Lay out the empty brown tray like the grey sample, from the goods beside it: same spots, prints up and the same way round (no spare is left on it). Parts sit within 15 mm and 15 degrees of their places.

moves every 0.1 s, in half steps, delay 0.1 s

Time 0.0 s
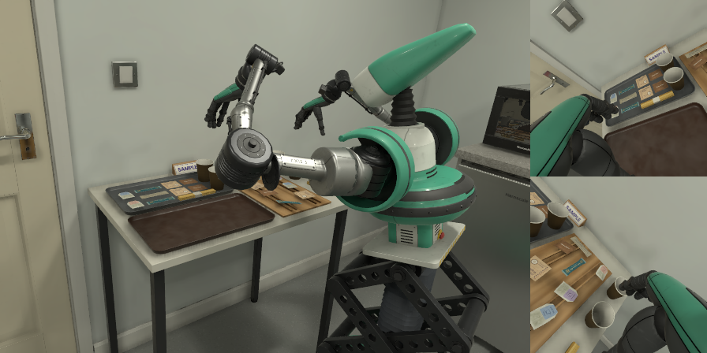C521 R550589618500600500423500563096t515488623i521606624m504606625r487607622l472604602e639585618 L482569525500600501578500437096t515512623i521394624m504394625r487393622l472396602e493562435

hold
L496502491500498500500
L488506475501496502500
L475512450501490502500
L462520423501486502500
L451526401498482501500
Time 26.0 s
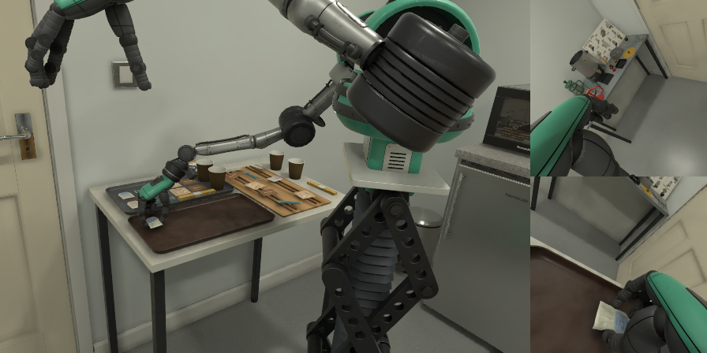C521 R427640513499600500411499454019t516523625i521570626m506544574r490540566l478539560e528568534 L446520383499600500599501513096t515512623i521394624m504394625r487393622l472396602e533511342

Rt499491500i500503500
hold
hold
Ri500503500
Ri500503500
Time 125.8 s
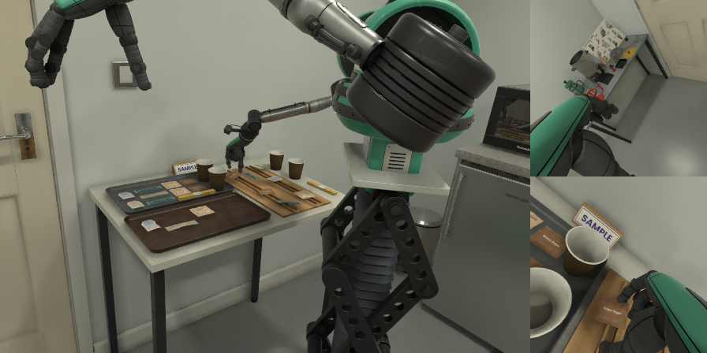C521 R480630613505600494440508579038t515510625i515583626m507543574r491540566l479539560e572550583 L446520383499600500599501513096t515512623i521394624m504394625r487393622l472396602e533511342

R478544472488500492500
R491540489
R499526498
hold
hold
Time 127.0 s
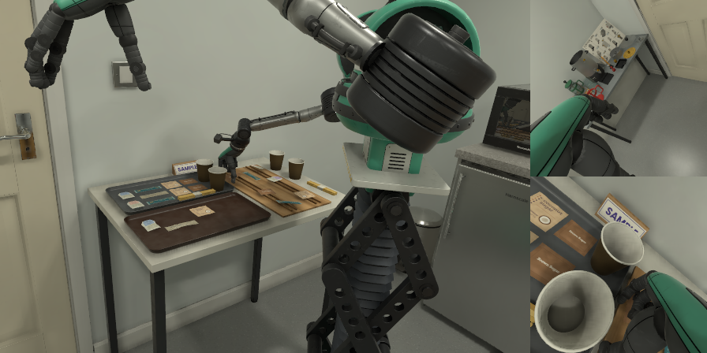C521 R475638605510599487440516578038t515510625i515582626m507543574r491540566l479539560e564557577 L446520382499600500599501513096t515512623i521394624m504394625r487393622l472396602e533511342

R509498516
R509500518
R509500518
Ri500501499
R502500506
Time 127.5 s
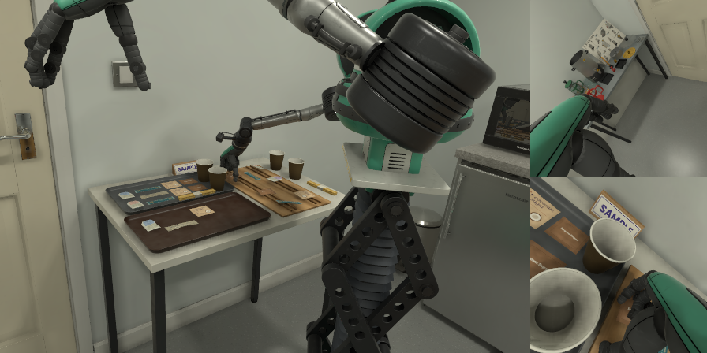C521 R476638608510599487440517578038t515510625i515583626m507543574r491540566l479539560e564556578 L446520382499600500599501513096t515512623i521394624m504394625r487393622l472396602e533511342

R499496498
R498488494
R498472496i500500501
R504460505i500499501
R529458534507500506500e536460531
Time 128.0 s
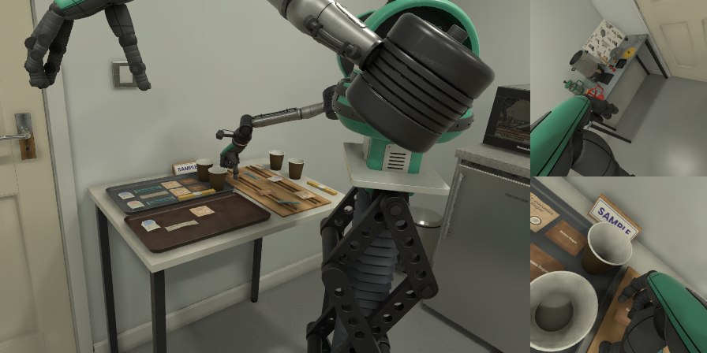C521 R476635608510599487440517578039t515510625i515584625m507543574r491540566l479539560e565555579 L446520383499600500599501513096t515512623i521394624m504394625r487393622l472396602e533511342

R550466560515500511500
R553480562521500515500
R540492544519500516500
R522498521
R507498508
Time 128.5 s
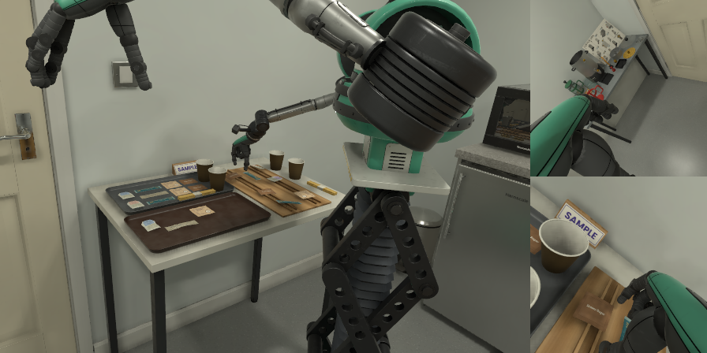C521 R486629621500600500439500579038t515510625i515583626m507543574r491540566l479539560e577546585 L446520383499600500599501513096t515512623i521394624m504394625r487393622l472396602e533511342

hold
R498500501502500499500
hold
hold
R502500499
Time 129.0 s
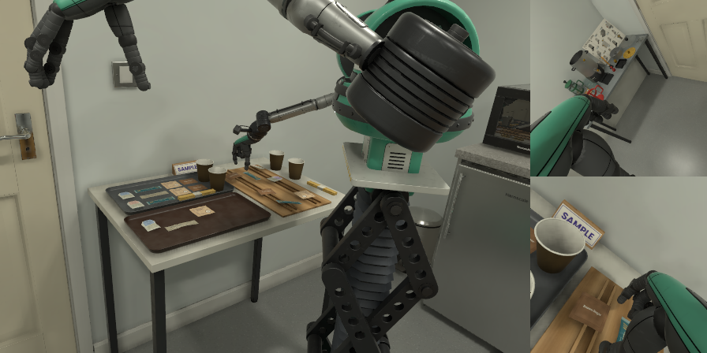C521 R486628621500600501439499579038t515510625i515583626m507543574r491540566l479539560e578545585 L446520383499600500599501513096t515512623i521394624m504394625r487393622l472396602e533511342

Ri505503500m499498503
Rm499499503
Ri505502500m499499503
Rm500499504
hold
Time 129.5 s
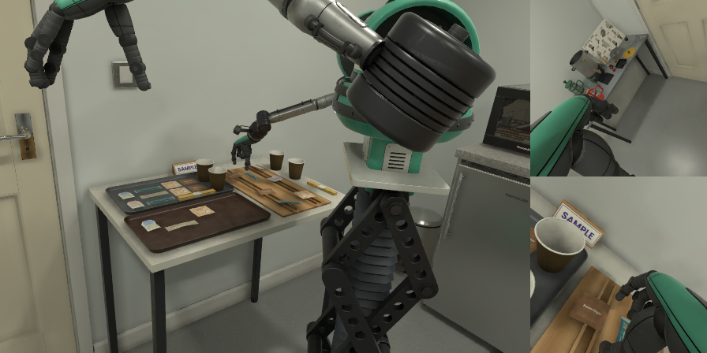C521 R486629621500600501439499579039t515510625i520585626m506542578r491540566l479539560e578545585 L446520383499600500599501513096t515512623i521394624m504394625r487393622l472396602e533511342

Rm500499503
Rm500499503
Rm500499503
Rm500499503
Rm500499503
Rm500499503
Rm500499503
Rm500499503
R498500501m500499503
R487508505500504500500m500499503
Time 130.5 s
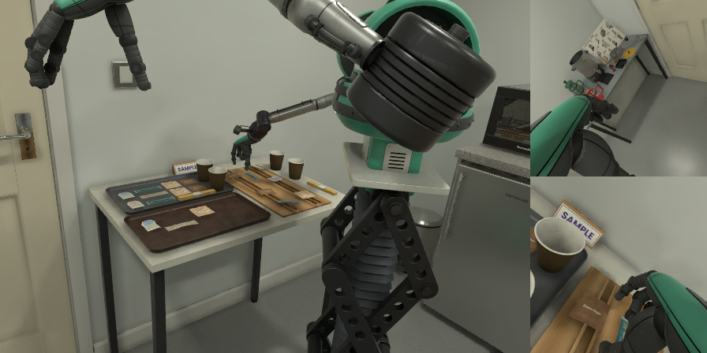C521 R486629621500600501439499579037t515510625i521585626m506539587r491540566l479539560e578545585 L446520383499600500599501513096t515512623i521394624m504394625r487393622l472396602e533511342

R476520510498508501500m500500504
R477540507500510500500m500500504
R486550503501510502500m500500504
R496550500m500500503
R498536501500504500500m500500503
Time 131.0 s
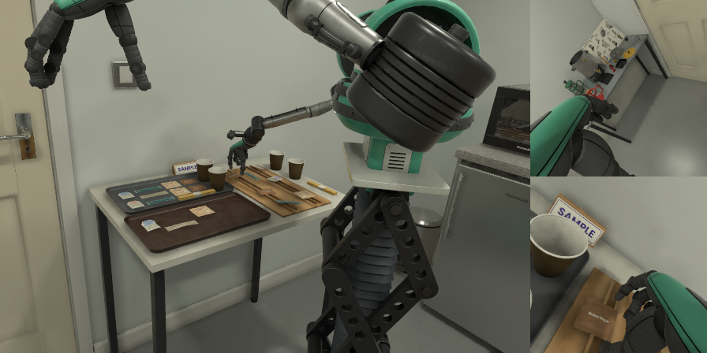C521 R482636622500600501444499583037t515510625i521585626m506538594r491540566l479539560e572553581 L446520383499600500599501513096t515512623i521394624m504394625r487393622l472396602e533511342

R500518500m500500503
R500506500m500500503
Ri501502500m500500503
Rm500500503
Ri502502499m500500503
R502504499i502502499
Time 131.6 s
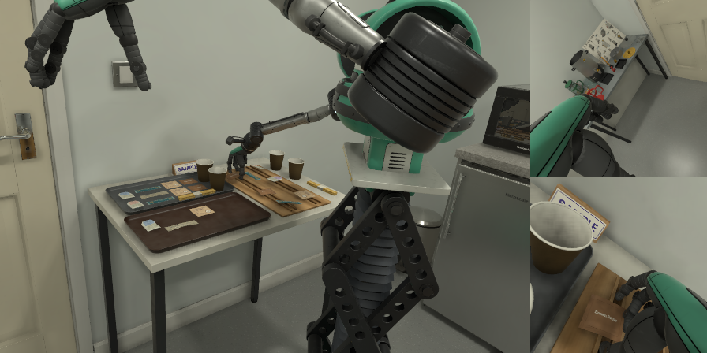C521 R482640622499600500446499584037t514510624i521585626m506538600r491540566l479539560e570556578 L446520382499600500599501513096t515512623i521394624m504394625r487393622l472396602e533511342

R502498499m500500502
R502496499i500501500m500500502
Ri499498501m500501502
Ri498497501m500501502
Ri499498501m500501502
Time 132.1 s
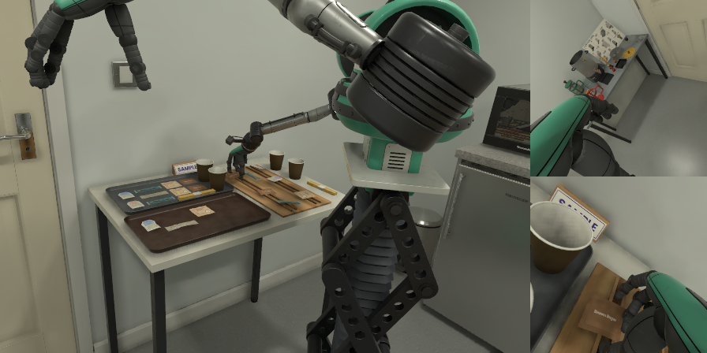C521 R482639622500600500446500584038t515510625i522587625m506538603r491540566l479539560e570555579 L446520383499600500599501513096t515512623i521394624m504394625r487393622l472396602e533511342

hold
Rt501506500i500493500m500500502
Rt501511500
Ri500493500m500500502
Ri500494500m500501502
Ri500494500m500501502
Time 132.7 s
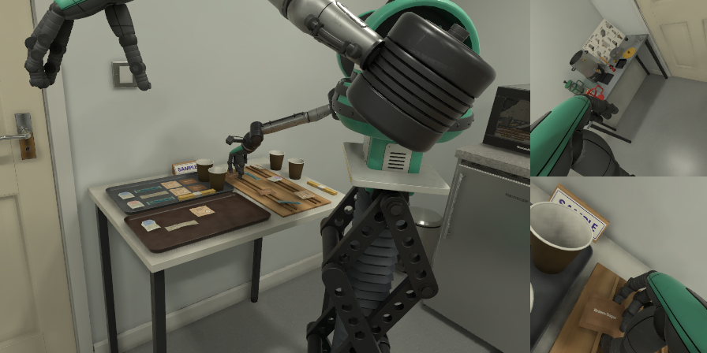C521 R482639622500600500446499584025t516519625i521578626m506539607r491540566l479539560e570555579 L446520383499600500599501513096t515512623i521394624m504394625r487393622l472396602e533511342

Rm500501502
hold
hold
hold
hold
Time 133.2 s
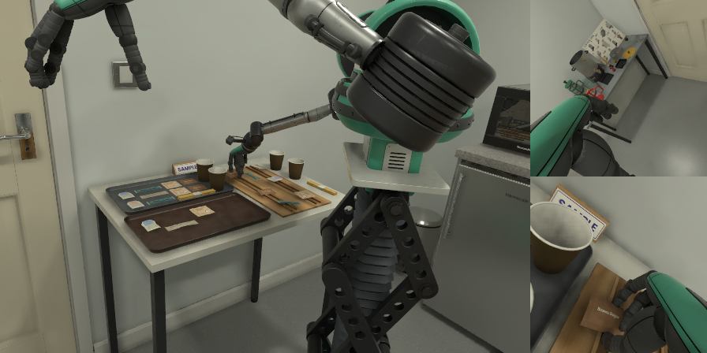C521 R482639622500600500446499584021t516521625i521573626m506540610r491540566l479539560e570555579 L446520383499600500599501513096t515512623i521394624m504394625r487393622l472396602e533511342

hold
R500498500
R500496500
R500492500
R500490500
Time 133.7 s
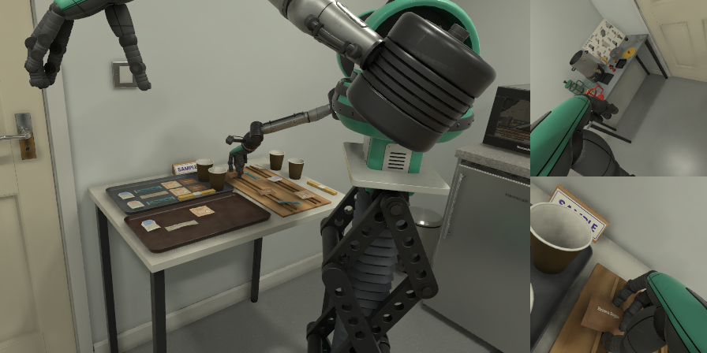C521 R482639622500600501446499584021t516521625i521573626m506540610r491540566l479539560e570555579 L446520383499600500599501513096t515512623i521394624m504394625r487393622l472396602e533511342

R500486500
R500482500
R500476500
R503472501
R502468499
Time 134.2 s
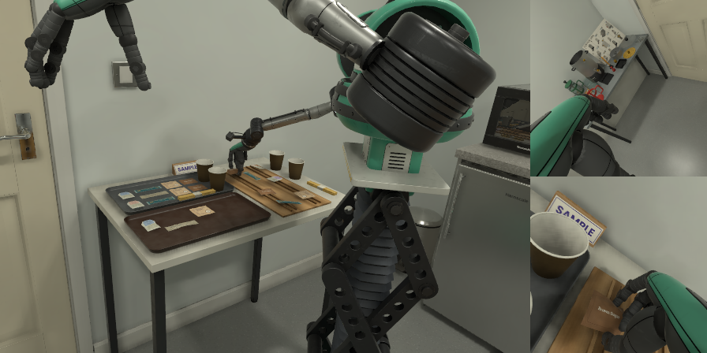C521 R482635622500600501446499584021t516521625i521573626m506540610r491540566l479539560e572553580 L446520383499600500599501513096t515512623i521394624m504394625r487393622l472396602e533511342

R500468500
R500478500
hold
hold
hold
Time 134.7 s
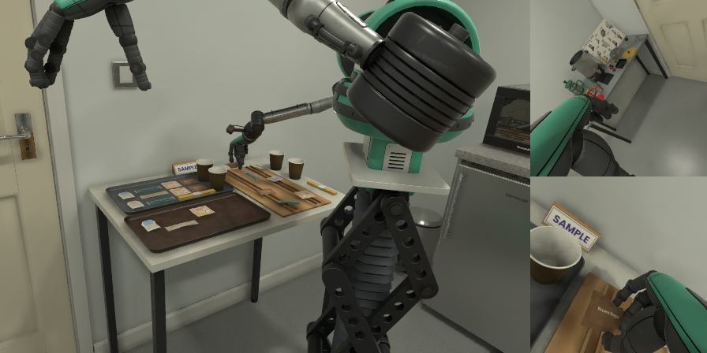C521 R482629622500600501446499584021t516521625i521573626m506540610r491540566l479539560e573550583 L446520383499600500599501513096t515512623i521394624m504394625r487393622l472396602e533511342

hold
R499480498
R500458494e511472517
R499432477e517456526
R498418451500502500500e519450527
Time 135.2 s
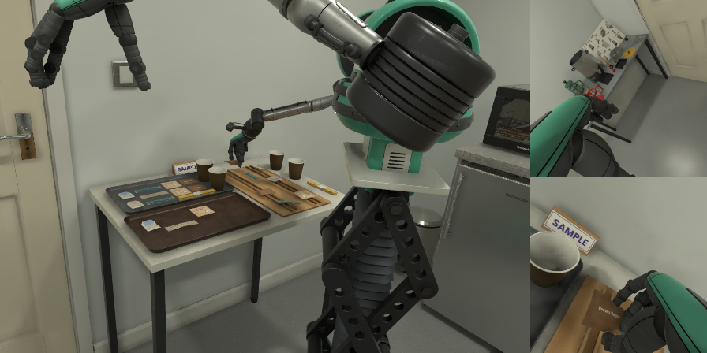C521 R482625622499600501446499584021t516521625i521573626m506540610r491540566l479539560e574548584 L446520383499600500599501513096t515512623i521394624m504394625r487393622l472396602e533511342

R494422416
R491440387500502500500
R490464368499502498500
R487482363499504498500
R487502361
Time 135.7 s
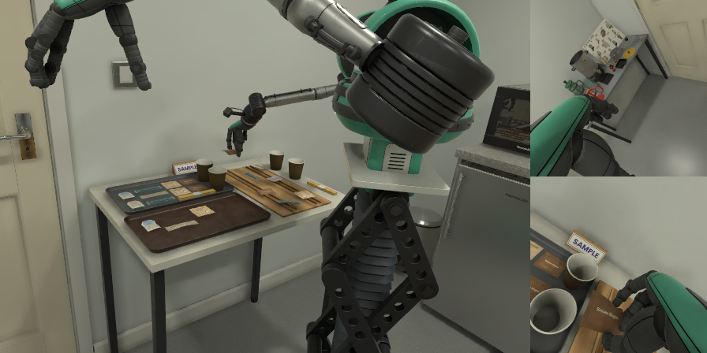C521 R480609600499600501447498585021t516521625i521573626m506540610r491540566l479539560e577542587 L446520382499600500599501513096t515512623i521394624m504394625r487393622l472396602e533511342

R487516361498502501500
R486534365498502501500e464570450
R487550373e464568443
R489576394500502500500e468566437
R494598416500502500500e477560438
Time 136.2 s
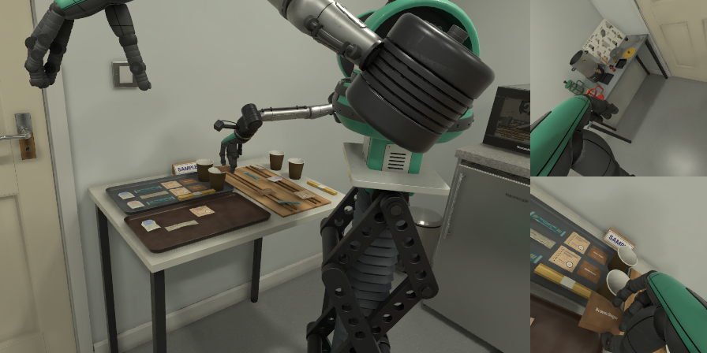C521 R477615567499600501449499586021t516521625i521573626m506540610r491540566l479539560e570559576 L446520383499600500599501513096t515512623i521394624m504394625r487393622l472396602e533511342

R497602450500502500500e484544450
R498590475
R500566494
R501544497
R501520502
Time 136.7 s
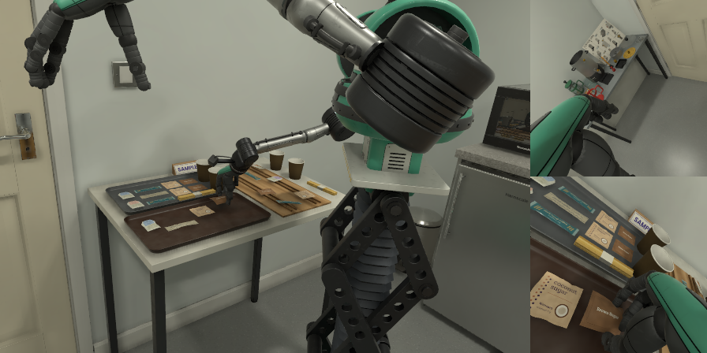C521 R476638554500600501450499587021t516521625i521573626m506540610r491540566l479539560e566570564 L446520383499600500599501513096t515512623i521394624m504394625r487393622l472396602e533511342

hold
hold
hold
hold
Rt499491500i500504500
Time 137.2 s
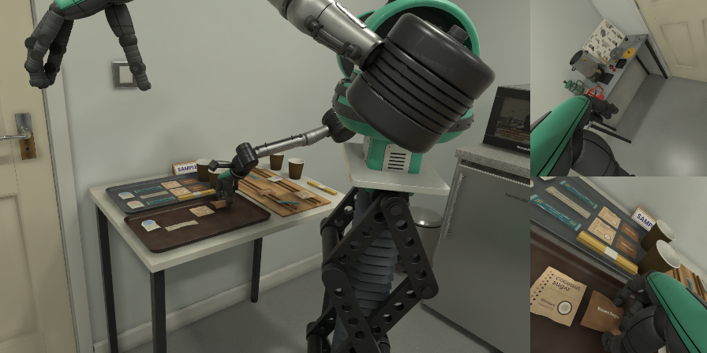C521 R476640554499600501450499587021t516521625i521573626m506540610r491540566l479539560e566570563 L446520382499600500599501513096t515512623i521394624m504394625r487393622l472396602e533511342

hold
Ri500504500
Ri500504500
Ri500504500
Ri500504500
